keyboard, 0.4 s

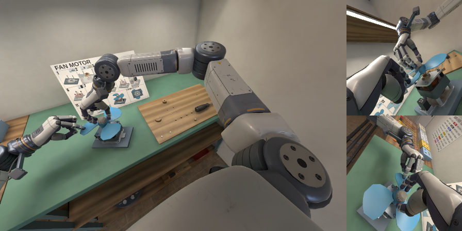R -300 361 324, 0 100 0, -97 0 -26, 37, tips 15 21 124, 24 73 126, 6 73 125, -10 40 66, -21 39 60. L -380 384 301, 56 57 60, -39 82 -42, 0, tips 21 -44 81, 21 -40 121, 6 -44 75, -10 -40 66, -22 -39 60. Base. Camera 511, 0 73 69, 100 0 0

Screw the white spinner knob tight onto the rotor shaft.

R> d1 q43 x1 L> index 1 2 0
